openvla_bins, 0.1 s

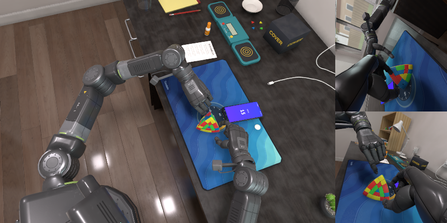R 189 74 771, -29 -9 95, 27 -96 -1, 24, tips 15 20 125, 15 74 126, 7 44 74, -10 40 66, -22 39 60. L 129 -17 800, 46 41 79, -30 -76 57, 24, tips 15 -20 124, 15 -74 126, 6 -44 74, -10 -41 66, -21 -39 60. Camera 801, 2 -41 -91

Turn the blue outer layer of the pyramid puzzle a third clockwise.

126 128 127 131 134 119 63 128 128 128 128 128 128 128 128 128 128 128 128 128 128 128 130 127 128 120 117 124 65 128 128 128 128 128 128 128 128 128 128 128 128 128 128 128
